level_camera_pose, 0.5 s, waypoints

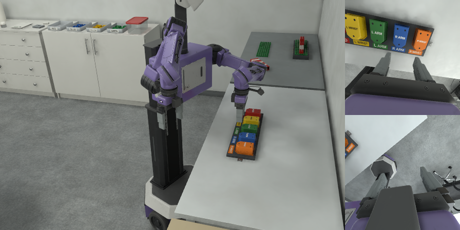R -41 709 1240, 0 100 0, -67 0 -74, 94. L 288 834 1474, 0 100 0, -31 0 -95, 61. Base. Camera 1778, -2 48 88, 100 5 0
R490677560500600500433500426094 L572709619500600500469500405061 B500500500

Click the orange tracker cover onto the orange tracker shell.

done
